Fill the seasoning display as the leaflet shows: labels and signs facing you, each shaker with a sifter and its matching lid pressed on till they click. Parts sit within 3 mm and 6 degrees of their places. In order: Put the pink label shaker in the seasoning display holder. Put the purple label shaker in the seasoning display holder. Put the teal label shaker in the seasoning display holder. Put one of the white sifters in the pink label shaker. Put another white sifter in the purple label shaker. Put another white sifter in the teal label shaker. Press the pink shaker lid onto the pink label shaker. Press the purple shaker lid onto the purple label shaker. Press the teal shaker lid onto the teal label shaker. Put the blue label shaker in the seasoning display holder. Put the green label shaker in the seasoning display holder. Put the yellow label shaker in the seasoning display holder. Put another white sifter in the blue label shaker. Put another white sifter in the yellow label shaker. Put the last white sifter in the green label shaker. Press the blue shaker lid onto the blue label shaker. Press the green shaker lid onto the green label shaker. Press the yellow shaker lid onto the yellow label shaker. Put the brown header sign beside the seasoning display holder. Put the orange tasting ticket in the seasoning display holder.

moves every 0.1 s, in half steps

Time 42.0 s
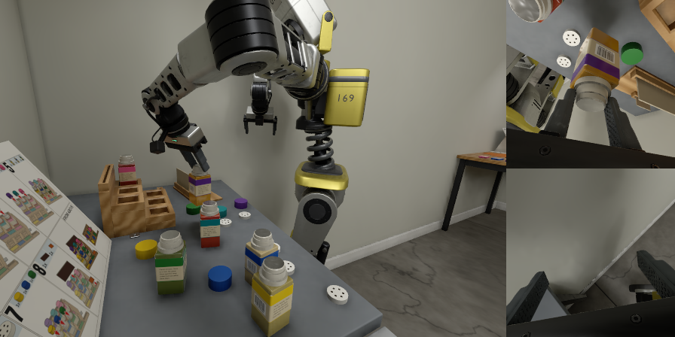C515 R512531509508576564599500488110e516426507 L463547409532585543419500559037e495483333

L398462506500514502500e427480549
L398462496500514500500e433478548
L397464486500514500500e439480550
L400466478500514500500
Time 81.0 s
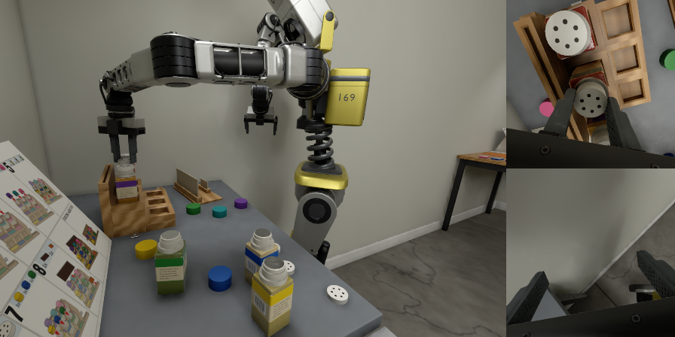C515 R513531509508576564599500488110e515426507 L408548417500600500600500494037e462485370

L502522500
L502516500
L500500500
L500488500
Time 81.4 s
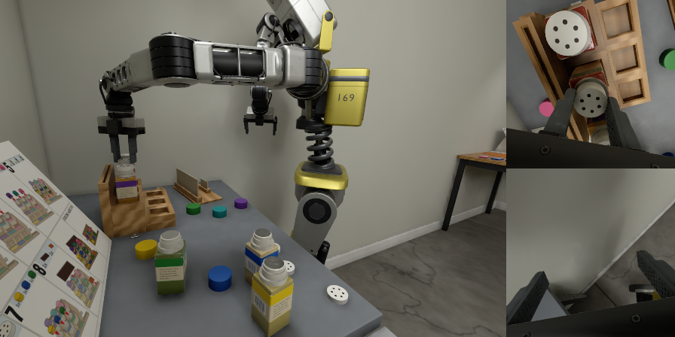C515 R512531509508576564599500487110e515426507 L408548417500600500600500494037e462485370

L500484500
hold
hold
hold
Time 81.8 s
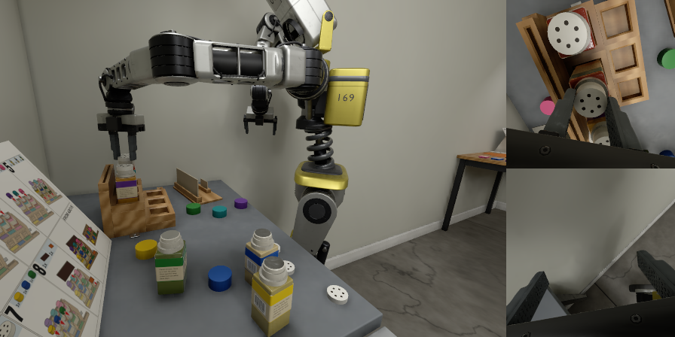C515 R512531509508576564599500487110e516426507 L408546417500600500600500494037e462485370

L500508498
L502516500500500500513
hold
L500504500
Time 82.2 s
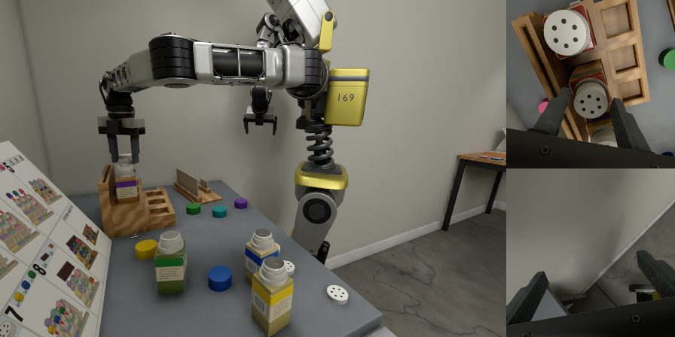C515 R512531509508576564599500487110e516426507 L408548417500600500600500493050e462486370

hold
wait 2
L508468492
L519440479
L541448451e530476438
